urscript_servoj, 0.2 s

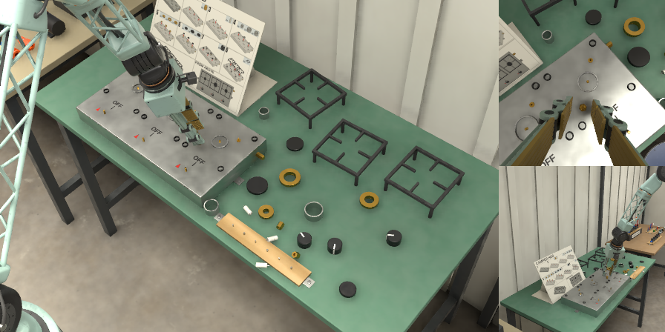R joints -18 38 117 -41 17 -77, 762 177 108, 26 -11 -96, -70 -70 -11, 40. Torso joints 147. Camera 22 -810 1435, 43 46 -78, 67 -74 -6
servoj([-0.3220, 0.6662, 2.0347, -0.7195, 0.2896, -1.3421])
rq_move(198)
set_torso([0.147])

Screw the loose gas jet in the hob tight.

servoj([-0.2985, 0.6738, 1.9928, -0.4326, 0.3331, -1.6203])
